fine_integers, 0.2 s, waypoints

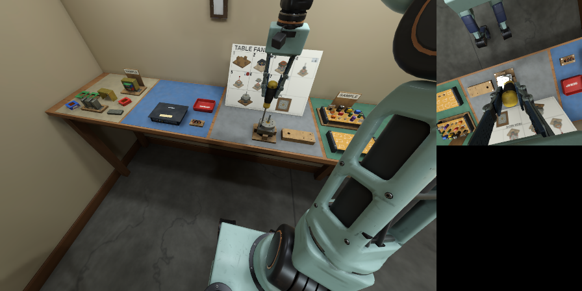R 499 77 240, -1 -2 -100, 5 100 -2, 31. Base. Camera -6 152 523, 61 14 -78, 22 -98 0
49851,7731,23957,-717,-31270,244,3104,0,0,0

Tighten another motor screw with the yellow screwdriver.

49843,7683,23947,6461,-30650,282,0,-6,-1,-1
